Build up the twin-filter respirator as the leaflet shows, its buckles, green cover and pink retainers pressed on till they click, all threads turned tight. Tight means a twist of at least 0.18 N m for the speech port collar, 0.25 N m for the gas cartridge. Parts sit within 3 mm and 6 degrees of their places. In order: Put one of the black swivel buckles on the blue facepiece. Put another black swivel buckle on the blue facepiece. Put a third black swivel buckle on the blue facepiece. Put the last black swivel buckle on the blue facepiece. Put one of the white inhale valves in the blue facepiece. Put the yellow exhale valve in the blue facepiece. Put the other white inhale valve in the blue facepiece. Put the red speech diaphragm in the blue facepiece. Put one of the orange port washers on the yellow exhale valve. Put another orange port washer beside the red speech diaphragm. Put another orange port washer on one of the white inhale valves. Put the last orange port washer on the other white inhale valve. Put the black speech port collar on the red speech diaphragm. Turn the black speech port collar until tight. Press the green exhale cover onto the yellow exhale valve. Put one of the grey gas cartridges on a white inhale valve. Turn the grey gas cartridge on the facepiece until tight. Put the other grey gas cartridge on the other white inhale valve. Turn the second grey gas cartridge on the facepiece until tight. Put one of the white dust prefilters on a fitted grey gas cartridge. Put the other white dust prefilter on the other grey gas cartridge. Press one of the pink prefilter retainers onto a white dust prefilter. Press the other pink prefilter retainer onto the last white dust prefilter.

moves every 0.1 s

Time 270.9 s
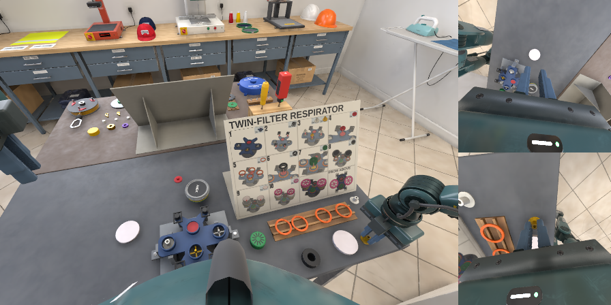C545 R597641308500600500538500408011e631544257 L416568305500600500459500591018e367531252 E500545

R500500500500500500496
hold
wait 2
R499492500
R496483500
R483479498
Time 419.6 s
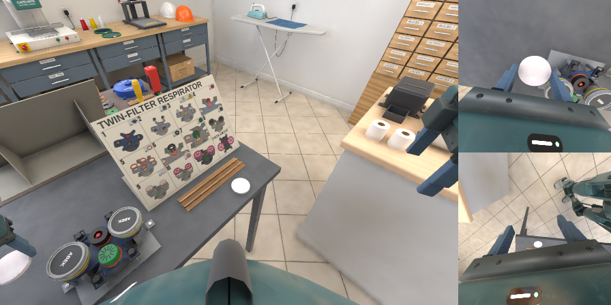C545 R582568307500600500458500409088e631540258 L391614284500600499570501571063e368542214 E500545

L548475509e494503525
L549482509
L544491508
L531506505
L515518503
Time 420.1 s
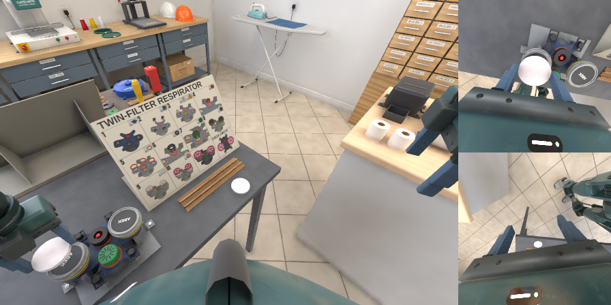C545 R582568307500600500458499409088e631540258 L411610287500600499570501571063e365542229 E500545

L504520501
L500515500
L500508500
hold
hold
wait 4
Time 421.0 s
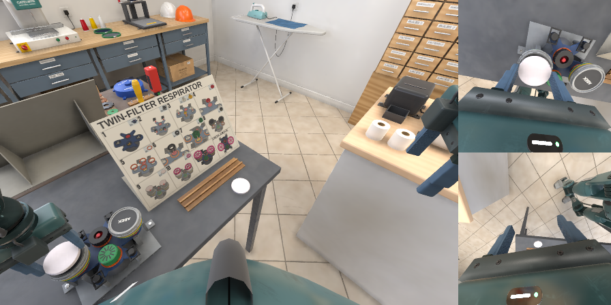C545 R582568307500600500458499409088e631540258 L412615287500600499570500571063e365542232 E500545

L500503501
L500506501
L500508500
L500507500
hold
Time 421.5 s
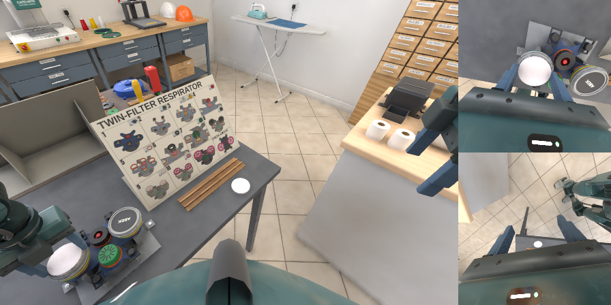C545 R582568307500600500458500409088e631540258 L412618288500600499570500571063e364542234 E500545

hold
hold
L500500500500500500510
L500500500500500500509
hold
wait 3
